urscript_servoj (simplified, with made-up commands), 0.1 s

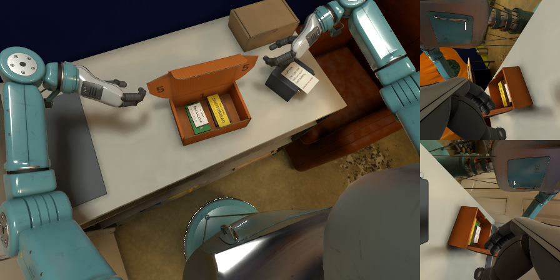R joints 65 36 -39 63 109 -94 -140, 571 -209 927, 44 56 -70, -79 62 1, 36, tips 15 21 124, 21 72 126, 4 73 125. L joints 56 36 -28 73 102 -94 -132, 555 212 928, 47 -52 -71, 74 67 0, 36, tips 15 -21 124, 21 -73 125, 4 -72 125. Torso joints 271. Base. Camera 207 145 1454, 28 -17 -95, -30 -95 8
right: servoj([1.1264, 0.6314, -0.6850, 1.0916, 1.8968, -1.6367, -2.4414])
right: rq_move(158)
right: set_thumb([0.015, 0.021, 0.124])
right: set_index([0.021, 0.072, 0.126])
right: set_middle([0.004, 0.073, 0.125])
left: servoj([0.9754, 0.6363, -0.4827, 1.2801, 1.7796, -1.6410, -2.3007])
left: rq_move(159)
left: set_thumb([0.015, -0.021, 0.124])
left: set_index([0.021, -0.073, 0.125])
left: set_middle([0.004, -0.072, 0.125])
set_torso([0.271])
set_base([0.000, 0.000, 0.0000])

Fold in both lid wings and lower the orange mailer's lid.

right: servoj([1.1188, 0.6242, -0.6885, 1.1276, 1.8852, -1.6146, -2.4137])
right: rq_move(166)
right: set_thumb([0.015, 0.023, 0.124])
right: set_index([0.021, 0.069, 0.126])
right: set_middle([0.004, 0.071, 0.125])
left: servoj([0.9719, 0.6229, -0.4877, 1.2999, 1.7702, -1.6253, -2.2795])
left: rq_move(165)
left: set_thumb([0.015, -0.023, 0.124])
left: set_index([0.021, -0.071, 0.125])
left: set_middle([0.004, -0.070, 0.125])
set_base([0.000, 0.000, -0.0001])
